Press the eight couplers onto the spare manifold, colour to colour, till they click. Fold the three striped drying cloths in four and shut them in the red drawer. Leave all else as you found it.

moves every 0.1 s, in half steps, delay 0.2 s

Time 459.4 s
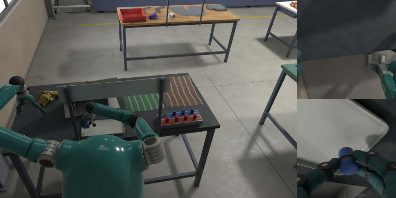C538 R404787536474592530425500434015t500484644i512516646m488516646e491744502 L329737511499599513600501502126t500575645i512426647m488426647e317693431

R582500483498516498500t500525488i500480492m500479491
R584502484498516498500t500526487i500479491m500478490
R586502486498516498500
R586502486498514498500t500525487
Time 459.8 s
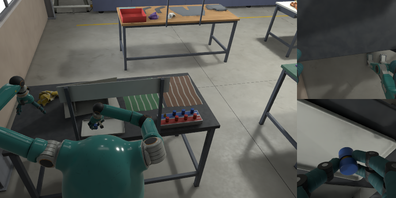C538 R421786532478592531418500443015t500485644i512516646m488516646e506748503 L329737511499599513600501502126t500575645i512426647m488426647e317693431

R586502486498514498500
R584502486498516500500
R584502486498516500500
R584502486498514498500t500523489i500480492m500480491
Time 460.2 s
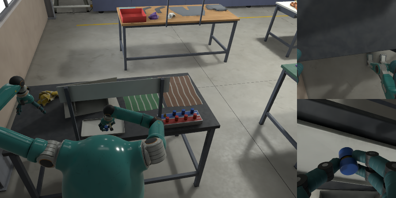C538 R440786528482593533412500452014t500485644i512516646m488516646e522751501 L329737511499599513600501502126t500575645i512426647m488426647e317693431

R584500486498514498500t500520491i500483493m500482493
R586500484498516498500t500517492i500485494m500484493
R586502484496516498500
R584502484496514498500
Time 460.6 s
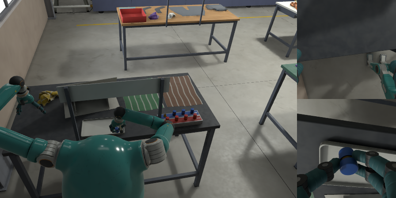C538 R459786525486593534407500463015t500484644i512516646m488516646e538753496 L329737511499599513600501502126t500575645i512426647m488426647e317693431

R584500484498514498500
R582500479496514498500
R580500475492514498500
R581498471490510496500
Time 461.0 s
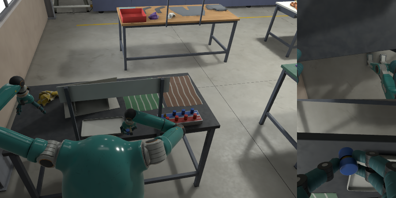C538 R477787521491594532404500473015t500484644i512516646m488516646e553752489 L329737511499599513600501502126t500575645i512426647m488426647e317693431

R579496467488510496500
R579496467488510498500
R579496467488510498500
R578496473488508496500
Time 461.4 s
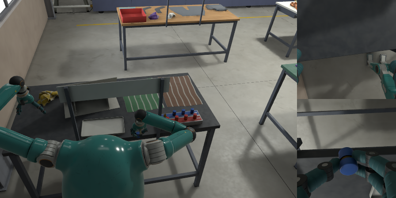C538 R495786514495597525402500481015t500484644i512516646m488516646e567748479 L329737511499599513600501502126t500575645i512426647m488426647e317693431

R580496483490506496500
R582494495
R584492506498502500500
R584492511
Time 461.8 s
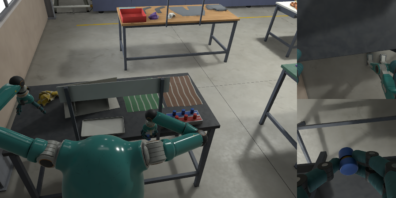C538 R512785510497598519401500485015t500484644i512516646m488516646e580740466 L329737511499599513600501502126t500575645i512426647m488426647e317693431

R584492515
R584492517
R584492517
R582490519
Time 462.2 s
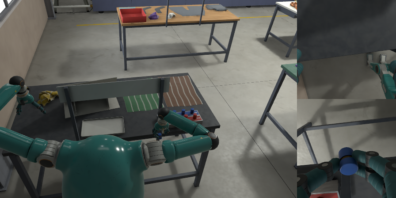C538 R531783513497598519401500486015t500484644i512516646m488516646e589729452 L329737511499599513600501502126t500575645i512426647m488426647e317693431

R580488527502500500500
R573486537504498500500
R569486545506496500500
R563484551508496500500
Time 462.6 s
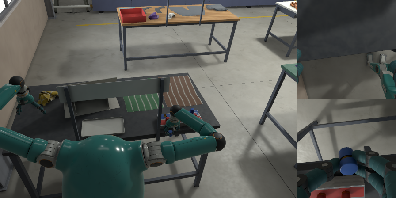C538 R548781519497598520401500485015t500484644i512516646m488516646e591721445 L329737511499599513600501502126t500575645i512426647m488426647e317693431

R557484555510498500500
R545482555508494502500
R529484553504484506500
R513484548502478508500
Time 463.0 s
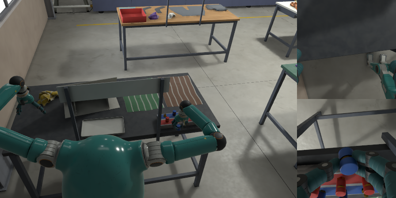C538 R561777530495597526402500481015t500484644i512516646m488516646e591721446 L329737511499599513600501502126t500575645i512426647m488426647e317693431

R501486544500474510500
R489488542500470510500
R483490546500468510500
R477492552500476508500
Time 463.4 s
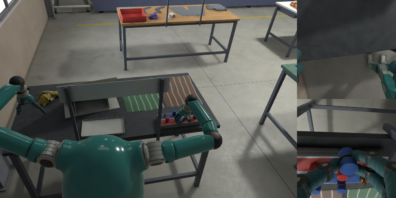C538 R561774540483596523407493463015t500484644i512516646m488516646e588727454 L329737511499599513600501502126t500575645i512426647m488426647e317693431

R467494557
R457498563500498500500
R451500569
R447504567t500517493
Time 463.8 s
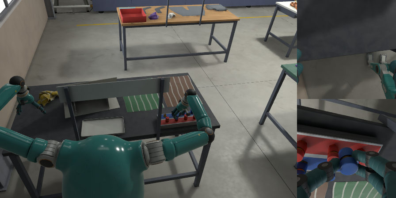C538 R554773552477595521412489453015t500484644i512516646m488516646e581732468 L329737511499599513600501502126t500575645i512426647m488426647e317693431

R443506563
R447508553
R457508537t500518492i500484494m500483493
R472506521i500485494m500484493
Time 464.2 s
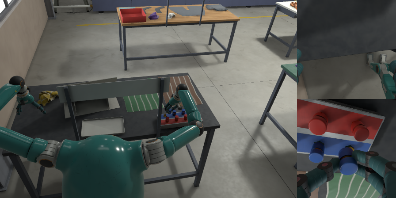C538 R543774566477595521412489453015t500484645i512516646m488516646e570734482 L329737511499599513600501502126t500575645i512426647m488426647e317693431

Rt500517492
R498500502i500486494
hold
hold
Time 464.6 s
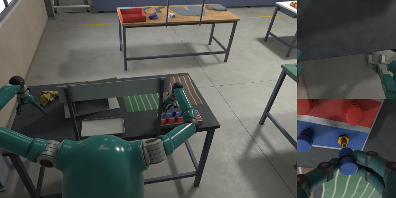C538 R539775569478595521412490453015t500484645i512516646m488516646e567735485 L329737511499599513600501502126t500575645i512426647m488426647e317693431

R500502500
R500506500498498500500
R500510502496498500500
R498514502496500500500
R498514502496500500500
R500514500496498500500
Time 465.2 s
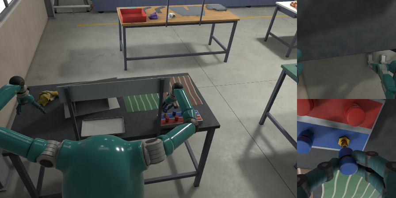C538 R539777569477596519413489453015t500484645i512516646m488516646e565735486 L329737511499599513600501502126t500575645i512426647m488426647e317693431

R500512500
R500510500
hold
hold
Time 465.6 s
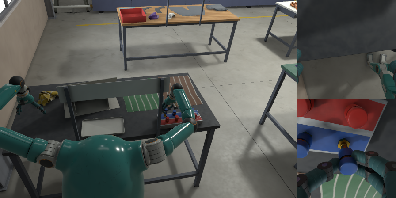C538 R539780569477596517413488452015t500484645i512516646m488516646e564736487 L329737511499599513600501502126t500575645i512426647m488426647e317693431

hold
R502502500
R502506500
R502508500
R500508500
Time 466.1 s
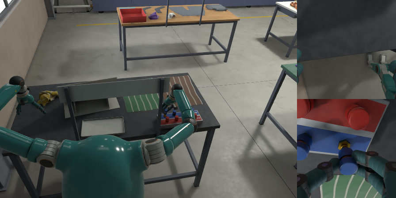C538 R539781569477596517413488452015t500484645i512516646m488516646e564736487 L329737511499599513600501502126t500575645i512426647m488426647e317693431

R500506500
R500506500
R500508500
R500508500
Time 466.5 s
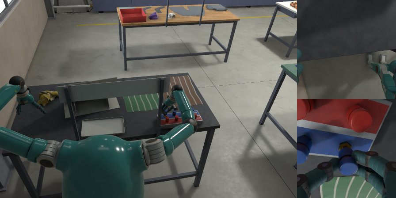C538 R539782569477596517413488452015t500484645i512516646m488516646e564737486 L329737511499599513600501502126t500575645i512426647m488426647e317693431

R500508500
R500508500
R500506500
hold
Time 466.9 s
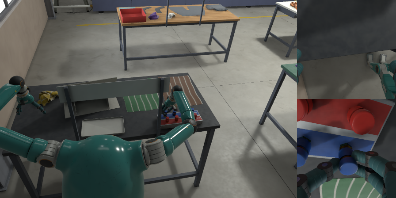C538 R539784569477596517413488452015t500484645i512516646m488516646e564738486 L329737511499599513600501502126t500575645i512426647m488426647e317693431

hold
R500502500
R500506500
R500512500
R500514500
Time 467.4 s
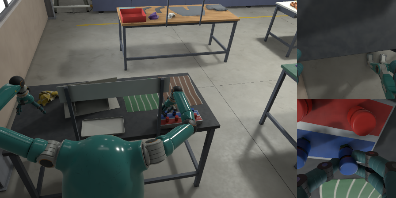C538 R539785569477596517413488452015t500484645i512516646m488516646e564738486 L329737511499599513600501502126t500575645i512426647m488426647e317693431

R500516500t500519492i500485494m500483493
R500518500t500520491i500482493m500480492
R500520500t500523489i500480491m500478490
R500522500t500524488i500479491m500477490
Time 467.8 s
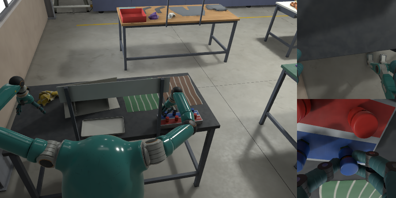C538 R539786569477596518413488452015t500485644i512516646m488516646e564739486 L329737510499599513600501502126t500575645i512426647m488426647e317692430

R500524500
Rt500525487m500479492
hold
R500524500
hold
R500524500
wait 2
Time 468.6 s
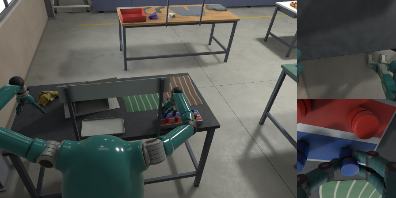C538 R539786569477596518413488452014t500486643i512516645m488517646e564739486 L328737510499599513600501502126t500575645i512426647m488426647e317693431

R500506502
R500508500
R500506500
R500500500
R500498500
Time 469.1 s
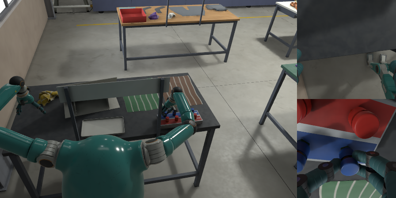C538 R539786569477596517413488452014t500485643i512516646m488517646e564739486 L329737511499599513600501502126t500575645i512426647m488426647e317693431

R500496500
R500496500t500520491i500483494m500483493
Rt500519491i500485494m500484493
R500496500t500522489i500483493m500482492
Rt500524487i500480492m500480491
Rt500526486i500479491m500479490
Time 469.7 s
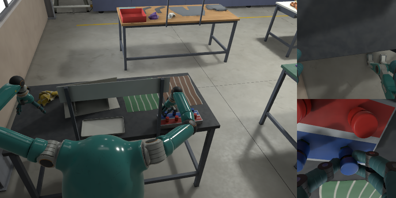C538 R539786569477596517413488452014t500485644i512516646m488516646e564739486 L329736511499599514600501502126t500575645i512426647m488426647e317693431

hold
hold
R500500500
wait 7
Rt500519491i500485494m500485494
Rt500506498i500496499m500495499
Rt500499500i500501500m500501500
Rt500498500i500502500m500502500
Rt500497500i500503500m500503500
Rt500496500i500504500m500504500
Rt500491500i500508500m500508499
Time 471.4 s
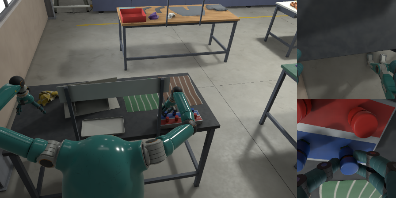C538 R539786569477596517413488452019t500482644i512518646m488519647e564739486 L329737511499599513600501502126t500575645i512426647m488426647e317693431

Rt500492501i500508500m500506500
Ri500505500
hold
hold
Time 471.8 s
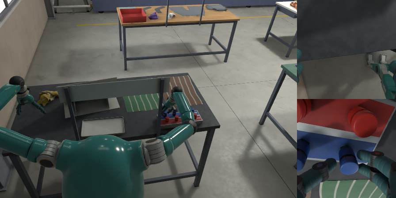C538 R539786569477596517413488452034t500474645i512526646m488525646e564739486 L329737511499599513600501502126t500575645i512426647m488426647e317693431

Rt500499500
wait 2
R500482500
R502464498
R508452492
R518454484
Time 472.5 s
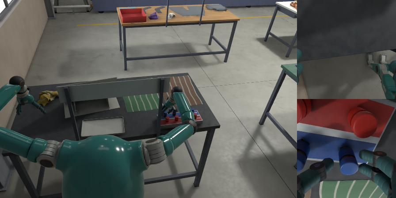C538 R539783569477596517413488452037t500472645i512527646m488526647e564737486 L329737511499599513600501502126t500575645i512426647m488426647e317693431

R530462477
R543478467
R549492455
R551498449
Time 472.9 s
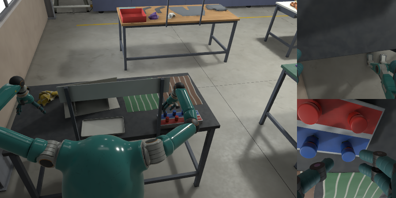C538 R544774565477596517413488452037t500472645i512527646m488526647e570734482 L329737511499599513600501502126t500575645i512426647m488426647e317693431

R547500443
R543502441
R541500441500504498500
R539496441500508496500
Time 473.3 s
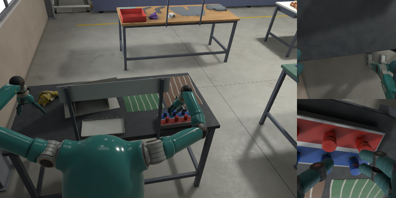C538 R554774554477596517413488452037t500472645i512527646m488526647e580733470 L329737511499599513600501502126t500575645i512426647m488426647e317693431

R537490443498514494500
R535486445498522490500
R533484447498526488500e527452442
R533484449498526488500
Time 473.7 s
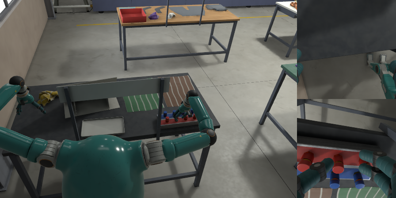C538 R563773541483597519409491460037t500472645i512527646m488526647e587728456 L329737511499599513600501502126t500575645i512426647m488426647e317693431

R527486458498522490500
R519488470498516494500
R510494484
R504498496500502498500
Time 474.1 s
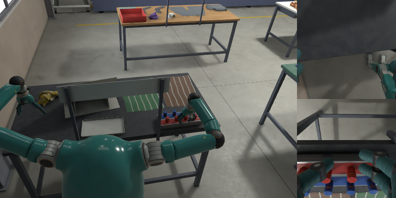C538 R569769531494598520403499477037t500472645i512527646m488526647e591718446 L329737511499599513600501502126t500575645i512426647m488426647e317693431

hold
hold
hold
B497499501
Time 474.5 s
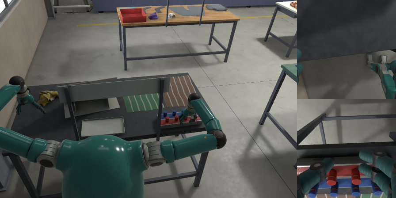C538 R570769530496598520402500479037t500472645i512527646m488526647e591718446 L329737511499599513600501502126t500575645i512426647m488426647e317693431

B488497504
B476494508
B464491511
B453488514
B445486517
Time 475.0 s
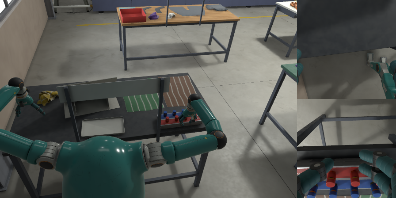C538 R570769526496598520403500477037t500472645i512527646m488526647e593718440 L329737503499599513600501504126t500575645i512426647m488426647e319693419

B440485519
B439485520
B440485520
B443485518
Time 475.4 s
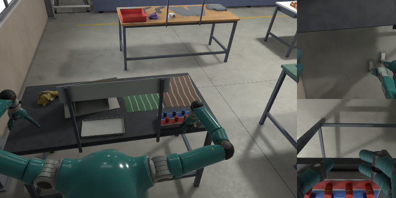C538 R571769507494598520404500472037t500472645i512527646m488526647e598718422 L332737471498599513600501509126t500575645i512426647m488426647e326693386

B449487516
B458489514
B469492511
B481495506
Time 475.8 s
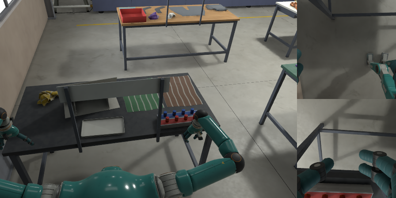C538 R573769489493598520406500467037t500472645i512527646m488526647e604718407 L336737441497599513599501514126t500575645i512426647m488426647e334694358

hold
hold
B501499501
B499496502
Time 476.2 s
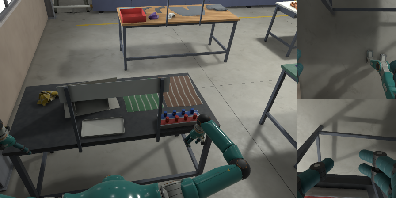C538 R574769484493598520406500465037t500472645i512527646m488526647e606718404 L338737432497599513599501516126t500575645i512426647m488426647e336694352

B498494502
B498493502
B498492502
B498491503
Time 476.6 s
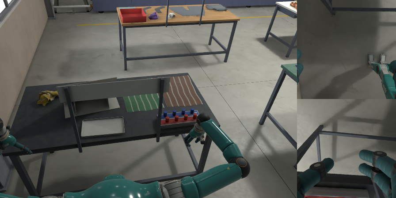C538 R575769485493598519406500465037t500472645i512527646m488526647e608718405 L339737432497599513599501516126t500575645i512426647m488426647e338693351

B498490503
B498488504
B498486504
B498485504
